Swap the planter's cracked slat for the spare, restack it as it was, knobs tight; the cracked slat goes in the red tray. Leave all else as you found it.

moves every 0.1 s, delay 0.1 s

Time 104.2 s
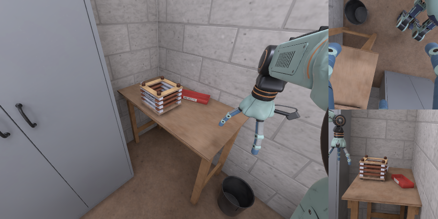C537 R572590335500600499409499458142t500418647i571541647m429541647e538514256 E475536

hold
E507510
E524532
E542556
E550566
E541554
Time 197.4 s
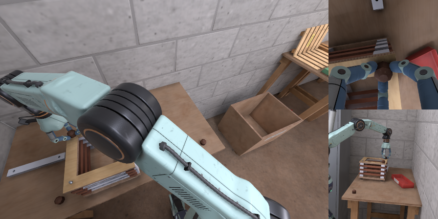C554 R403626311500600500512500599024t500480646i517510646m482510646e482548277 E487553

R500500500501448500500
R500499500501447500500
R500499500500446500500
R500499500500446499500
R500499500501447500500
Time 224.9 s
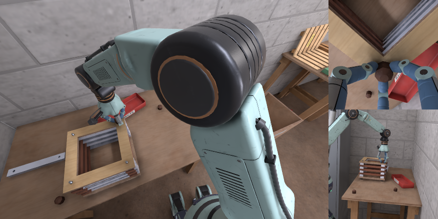C554 R447626328500600500435500576023t500482646i517510646m483510645e511526281 E487553

R499499500501448500500
R499499500501449500500
R499499500500448500500
R499499500500448500500
R499499499500448500500
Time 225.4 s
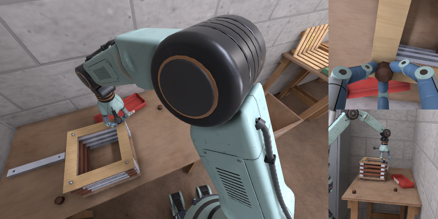C554 R447626328500600500401500488023t500482646i517510646m483510645e511526281 E487553

R500499499501448500500
R500499499501448500500
R500499499500448500500
R500499499500448500500
R500499499500449500500
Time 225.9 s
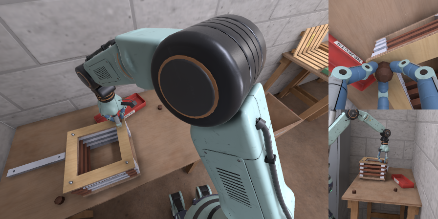C554 R447626328500600500454500411023t500482646i517510645m483510645e511526281 E487553

R500499499500456500500
R501499499500465500500i483486489m519493490
R501499499500480500500
hold
hold
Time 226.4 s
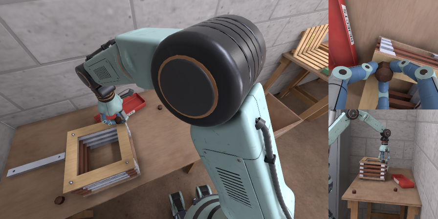C554 R447626328500600500515500401023t500482646i518510645m483510645e511526281 E487553

hold
R501499499500501500500t500509496i491493495m510496496
R501498499500502500500t500501500i499500500m501500500
Rt500498500i502501500m498501500
R501498499500502500500t500496500i503502500m497502500
R501498500500503500500t500492499i506504500m494504500
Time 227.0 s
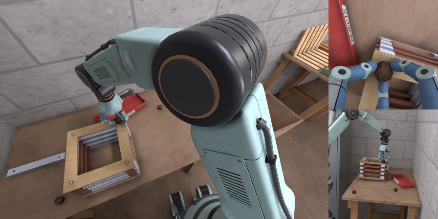C554 R447626328499600500513500401028t500479647i519511646m482511646e511525281 E487553

R501499500500505500500t500491499i507504500m492505500
R500500500500516500500t500494500i504502501m495503501
R500500500500529500500m498501501
R500500500499540500500
R500500500499548500500t500501500
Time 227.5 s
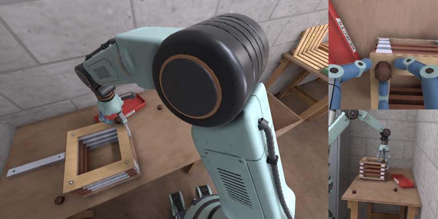C554 R447626328500600500481500402043t500470646i525514647m475515646e511525281 E487553

R500500500500553500500
R500500500500553500500
R500500500500553500500
R500500500499553501500
R500500500499553501500
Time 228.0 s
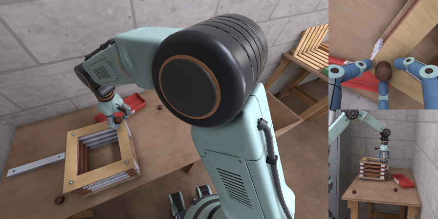C554 R447626328500600500407500462042t500471646i525514647m475515647e511525281 E487553

R500500500500552500500
R500500500500553500500
R500500500499553500500
R500500500499554501500
R500500500500553501500
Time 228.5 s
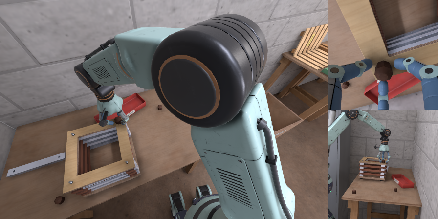C554 R447626328500600500418500557042t500471646i525514647m475515647e511525281 E487553

R500500500500553500500
R500500500500553500500
R500500500500553500500
R500500500499552501500
R500500500499553501500
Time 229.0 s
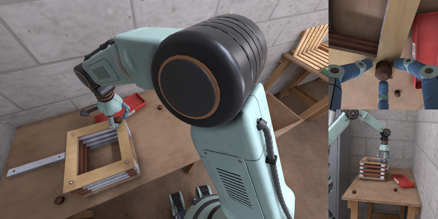C554 R447626328500600500504500600042t500471646i525514647m475515647e511525281 E487553

R500500500500553500500
R500500500500553500500
R500500500500553500500
R500500500500553500500
R500500500500551501500
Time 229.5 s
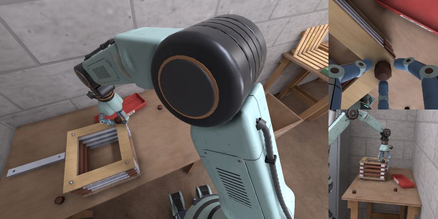C554 R447626328501600500586500551042t500471646i525514647m475515647e511525281 E487553

R500500500500545501500
R500500500500535500500
R500500500500521500500
R500500500500509500500
R500500500
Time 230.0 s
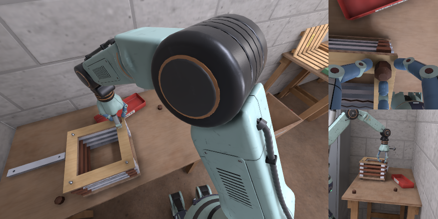C554 R447626328500600500599500489042t500471646i525514647m475515647e511525281 E487553

hold
hold
R500500500500499500500t500509500i495497500m504497500
R500501500500498500500
Rt500504500i495497500m504497500
R500501500500499500500t500501500i495497500m505497500
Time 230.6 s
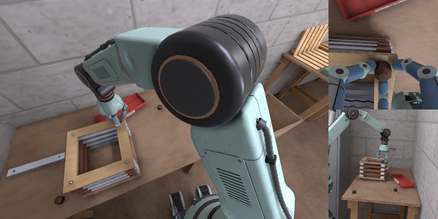C554 R447626328500600500599500490031t500478647i521512647m479512647e511525281 E487553

R500501500500498500500i498499500m502499500
R500501500500496500500t500505499i495498498m504498498
R500500500500485500500t500509497i491495495m508495496
R500500500500471500500t500507498i493496497m507496497
R500500500500459500500t500507497i493495496m508496496
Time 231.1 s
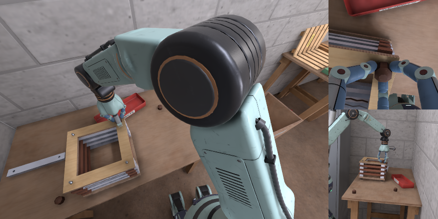C554 R447626328500600500600500506025t500480646i517511646m482510646e511526281 E487553

R500499500500450500500t500507497i493494496
R500500500500447499500t500508497i492494496m509495496
R501499500501446499500t500509496i490493495m510495495
R501499500501447500500t500510496i489493495m512494495
R500499500500447500500i489493494m512494494
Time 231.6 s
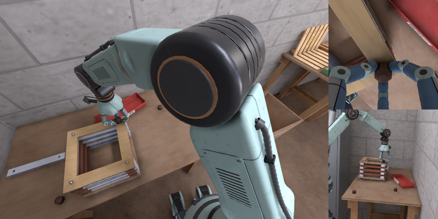C554 R447626328500600500554500584025t500480646i517510646m482510646e511526281 E487553

R500499500500447499500
R500499500500447499500
R501499500500447500500
R501499500501447500500
R500499501501446500500
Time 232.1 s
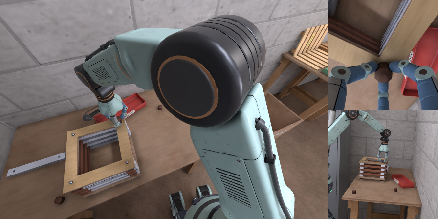C554 R447626328500600500449500586024t500480646i517510646m483511646e511525281 E487553

R500499501500447500500
R500499501500447500500
R500499500501446500500
R500499500501447500500
R500499500501447499500
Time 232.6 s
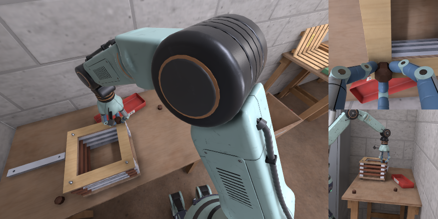C554 R447626328500600500401500513024t500480646i517510646m483510646e511525281 E487553

R500499500501447499500
R499499500500448500500
R499499500500447500500
R500499500500446500500
R500499500500446500500
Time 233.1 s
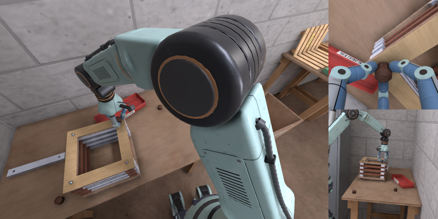C554 R447626328500600500444500417024t500480646i517510646m483510646e511526281 E487553

R500499500501448500500
R500499500501455500500
R499499500500464500500
R500499500500480500500
R500499499500493500500
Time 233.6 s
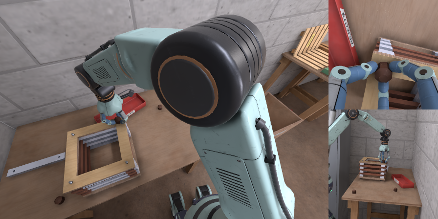C554 R447626328500600500511500401024t500481646i517510646m483511646e511526281 E487553

hold
hold
Rt500505498i494497498m506496498
R500499500500501500500t500499500i499500500m501500500
R500498500500502500500t500498500i502501500m498501500
Rt500496500i503502500m497502500
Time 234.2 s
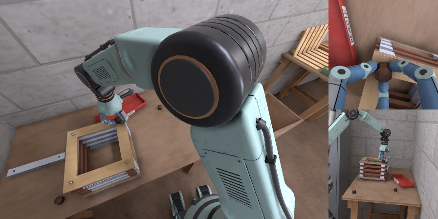C554 R447626328500600500513500401026t500479646i518510646m482511646e511525281 E487553

R500499500500502501500t500493500i506504500m494503500
R500499500500504500500t500493500i506504500m493503500
R500499500499515500500m496502500
R500500500499529500500t500498500i502501500
R500500500500541500500
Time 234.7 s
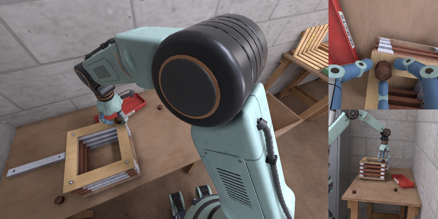C554 R447625328500600500488500401042t500471646i525514646m475514646e511525281 E487553

R500500500500548500500
R500500500500551500500
R500500500500553501500
R500500500500553501500
R500500500499553500500
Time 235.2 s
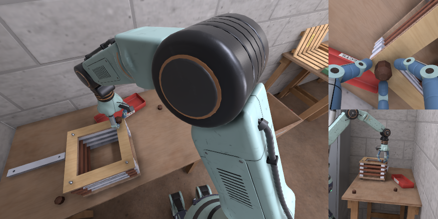C554 R447625328500600501417500445042t500471646i525514646m475514646e511525280 E487553

R500500500499552500500
R500500500500553500500
R500500500500553501500
R500500500500554501500
R500500500499553500500
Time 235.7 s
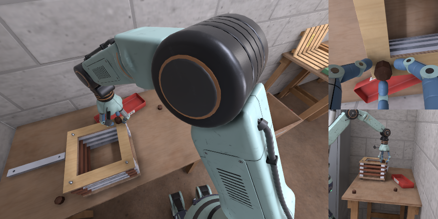C554 R447625328500600501412500548042t500471646i525514646m475514646e511525280 E487553

R500500500499553500500
R500500500500553501500
R500500500500553501500
R500500500500553500500
R500500500499552500500
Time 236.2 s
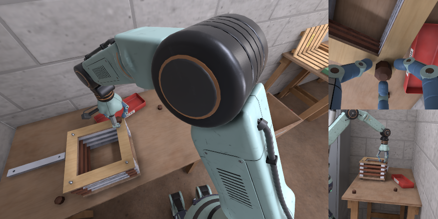C554 R447625328500600500484500599042t500471646i525514646m475514646e511525281 E487553

R500500500499553501500
R500500500500552500500
R500500500500553500500
R500500500500554500500
R500500500500554500500
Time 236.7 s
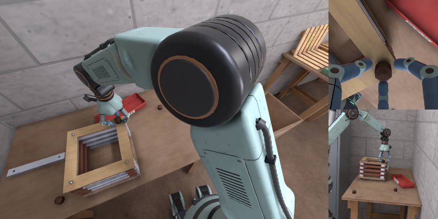C554 R447625328500600500574500567042t500471646i525514646m475514646e511525281 E487553

R500500500500552501500
R500500500500544501500
R500500500500536500500
R500500500500522500500
R500500500500509500500
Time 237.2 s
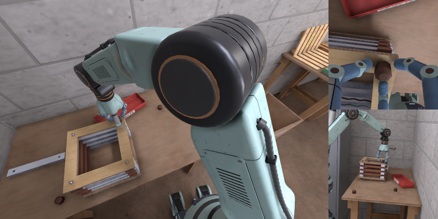C554 R447625328500600500600500492042t500471646i525514646m475514646e511525281 E487553

hold
hold
R500501500500498500500t500505500i496497500m504497500
Ri492495500m508495500
R500501500500498500500t500505500i496498500m503498500
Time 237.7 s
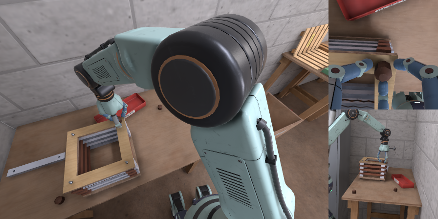C554 R447626328500600500599500489038t500473646i523513646m477513646e511525281 E487553

R500501500500498500500t500505500i496498500m504498500
Rt500505500i497499500m503499500
R500501500500496500500t500502499i497498499m503498499
R500500500500484500500t500504498i492496497m508496497
R500500500500471500500t500508496i488493494m512493494
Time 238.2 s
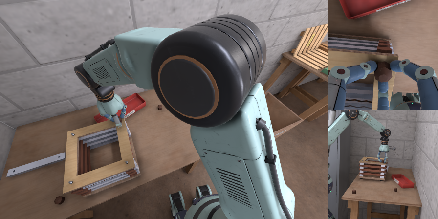C554 R447626328500600500600500496027t500479646i518511646m481511646e511525281 E487553

R500500500500459500500t500509496i487492494m513493494
R500500500500451500500i488491494
R500499500500448500500
R500499499501447499500i489492494
R500499499501447499500i489492494m512495494
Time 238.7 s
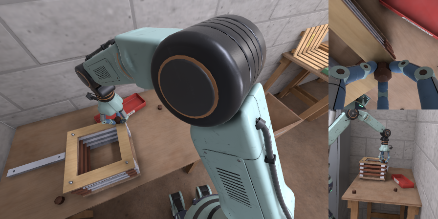C554 R447626328500600500569500572024t500480646i517510646m483509646e511526281 E487553

R500499499500447500500
R500499500500448500500
R500499500500447500500
R500499499500447499500
R501499500500447499500
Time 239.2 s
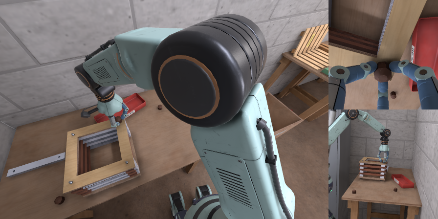C554 R447626328500600500477500597024t500480645i517510646m483510646e511525281 E487553

R501499500500446499500
R501499500500446500500
R501499500501447500500i489491494
R501499500501448500500
R500499500500447499500
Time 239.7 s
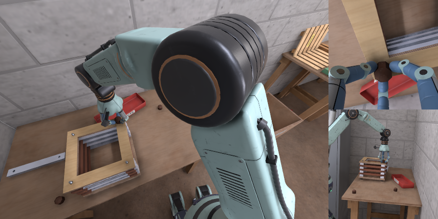C554 R447626328500600500405499532024t500480645i517510646m483510646e511525281 E487553

R501499500500446499500
R501499500501447500500
R501499500501447500500
R501499500501447500500
R500499500501447500500
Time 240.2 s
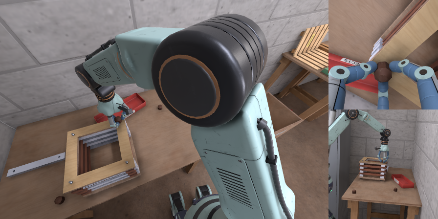C554 R447626328500600500422500438024t500480645i517510646m483510646e511525281 E487553

R500499500501447499500
R500499500501447499500
R500499501500454500500
R500499501500464500500
R500499500500480500500
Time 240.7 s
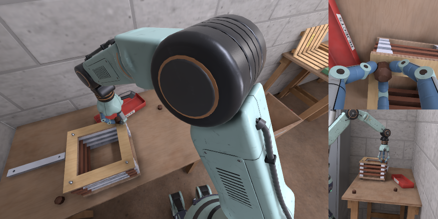C554 R447626328500600499502499400024t500480645i517510646m483510646e511525281 E487553

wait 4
R500499501
Ri489490494m511493494
hold
hold
R500498501t500504498i494495497m506497497
Rt500501500i499500500m501500500
R500498501501501501500t500498500i502501500m498501500
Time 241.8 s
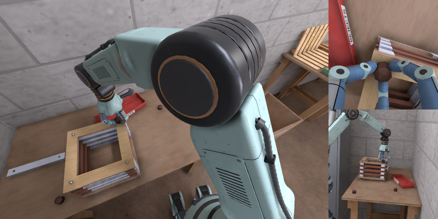C554 R447626328500600499514499401025t500479646i518510646m483510646e511526281 E487553

R500497500501502501500t500496500i503502500m497502500
R500498500500502500500t500493500i506503500m494503500
R500499500500504500500i506503500m493503500
R500500500500516500500m495502500
R500500500499529500500i502501500
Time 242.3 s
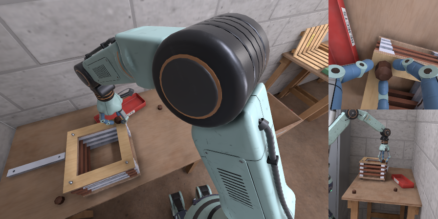C554 R447625328500600500506500400039t500472646i524514646m476514646e511525280 E487553

R500500500499541500500
R500500500500549500500
R500500500500551500500
R500500500500552500500
R500500500499554501500
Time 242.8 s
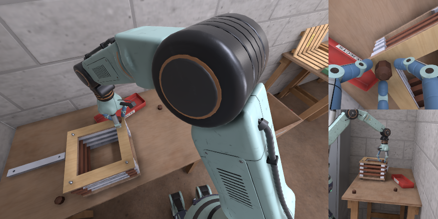C554 R447625328500600500430500429042t500472646i525514646m475514646e511525281 E487553

R500500500499553501500
R500500500500552500500
R500500500500553500500
R500500500499553500500
R500500500499553501500
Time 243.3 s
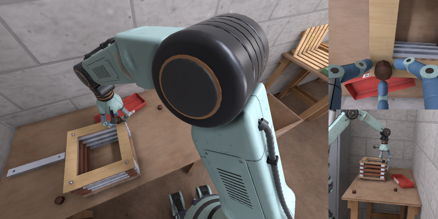C554 R447625328500600500402500520042t500472646i525514646m475514646e511525280 E487553

R500500500500554500500
R500500500500553500500
R500500500500552501500
R500500500500552501500
R500500500499553500500
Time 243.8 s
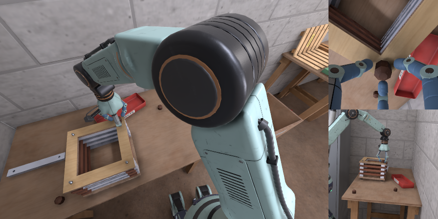C554 R447625328500600500465500594042t500472646i525514646m475514646e511525280 E487553

R500500500499552500500
R500500500500553500500
R500500500500552500500
R500500500500552501500
R500500500500553501500
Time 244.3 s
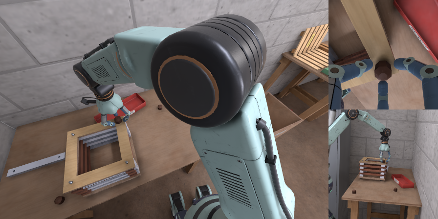C554 R447625328500600500567500575042t500472646i525514646m475514646e511525281 E487553

R500500500500554500500
R500500500500552500500
R500500500500545500500
R500500500500535500500
R500500500500522500500
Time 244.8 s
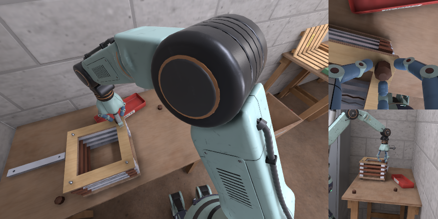C554 R447625328500600500600500502042t500472646i525514646m475514646e511525281 E487553

R500500500500509501500
hold
hold
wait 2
R500501500
hold
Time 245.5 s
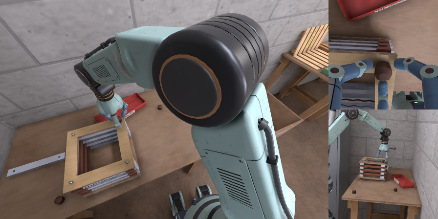C554 R447625328500600500599500488042t500472646i525514646m475514646e511525281 E487553

hold
hold
Rt500509500i496498500m508496500
R500501499500499500500
R500501499500498500500t500503500m504498500
Rt500500501i496498500m504498500
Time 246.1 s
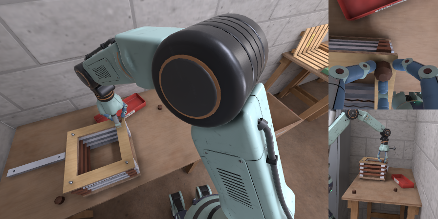C554 R447625328500600500599500490030t500478646i522512646m481511646e511525281 E487553

R501501500500499500500t500498500i496498500m500500501
R501501500500496500500i496498500
R500501501500484499500t500502499i498499499m502499499
R500500500500471499500t500507498i495497497m507496496
R499500500500459500500i495497497m508496496
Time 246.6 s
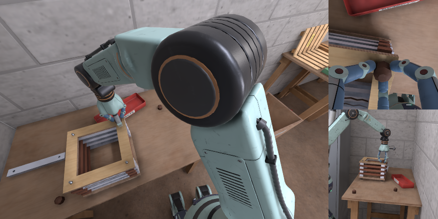C554 R447626328500600500600500507028t500477646i518511646m481511647e511525281 E487553

R500500500500451500500t500506498i494495497m508496497
R500499500500447500500t500506498i493494497m509495497
R500499500500446500500t500507497i491493496m510494496
R500499500501446500500t500509497i490493495m511493495
R500499500501448500500t500510496i489492494m512493494
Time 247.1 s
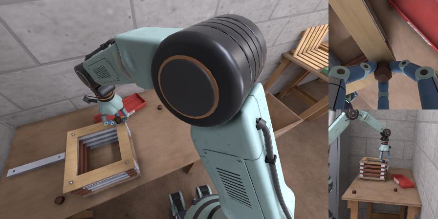C554 R447626328500600500553500585024t500479646i517511646m483510646e511525281 E487553

R500499499500448499500
R500499500500446499500
R500499500500446500500
R500499499500447500500
R500499499500447500500
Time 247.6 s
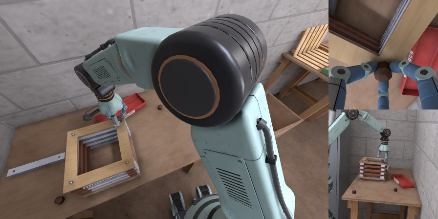C554 R447626328500600500458500591024t500480646i517511646m484510646e511525281 E487553

R500499500501446500500
R501499500501446500500
R501499499501448499500
R500499500500447499500
R500499500500447499500
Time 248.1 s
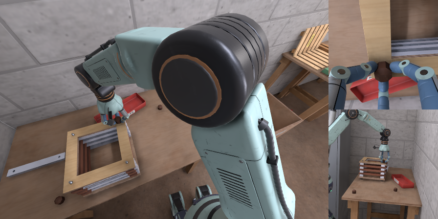C554 R447626328500600500400500503024t500480646i517511646m484510646e511525281 E487553

R501499500500447500500
R501499500501446500500
R501499500501447500500
R500499500501447499500
R500499500500447499500
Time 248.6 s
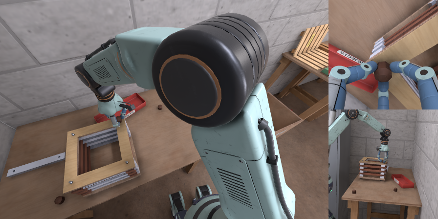C554 R447626328500600500435500424024t500480646i517511645m484510646e511525281 E487553

R500500500500447500500
R501500500500455500500
R501500500501465500500
R500498500501480500500
R500497500500493500500
